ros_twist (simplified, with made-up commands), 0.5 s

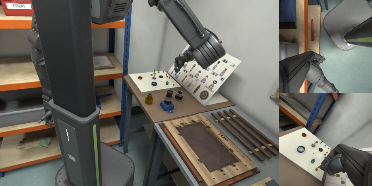R 426 -274 933, -4 4 -100, 65 76 1, 0, tips 12 33 104, 14 43 105, 5 37 55, -8 34 49, -18 34 44. L -111 273 624, -81 -5 -58, -56 -18 81, 81, tips 13 10 103, 18 -89 104, 3 -90 105, -11 -90 102, -24 -88 86. Base. Camera -521 -512 1375, 75 37 -55, 49 -87 9

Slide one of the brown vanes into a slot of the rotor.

right_twist: {linear: {x: -0.216, y: -0.066, z: 0.056}, angular: {x: 0.18, y: 0.16, z: -0.18}}
right_gripper: {position: 0.000}
right_thumb: {thumb_x: 0.000, thumb_y: 0.000, thumb_z: 0.000}
right_index: {index_x: 0.000, index_y: 0.000, index_z: 0.000}
right_middle: {middle_x: 0.000, middle_y: 0.002, middle_z: -0.002}
right_ring: {ring_x: -0.002, ring_y: 0.004, ring_z: -0.004}
right_little: {little_x: 0.000, little_y: 0.000, little_z: 0.000}
left_twist: {linear: {x: -0.001, y: 0.000, z: 0.000}, angular: {x: 0.00, y: 0.00, z: 0.00}}
left_gripper: {position: 0.081}
left_thumb: {thumb_x: 0.000, thumb_y: 0.000, thumb_z: 0.000}
left_index: {index_x: 0.000, index_y: 0.000, index_z: 0.000}
left_middle: {middle_x: 0.000, middle_y: 0.000, middle_z: 0.000}
left_ring: {ring_x: 0.000, ring_y: 0.000, ring_z: 0.000}
left_little: {little_x: 0.000, little_y: 0.000, little_z: 0.000}
cmd_vel: {linear: {x: 0.000, y: 0.000}, angular: {z: 0.000}}
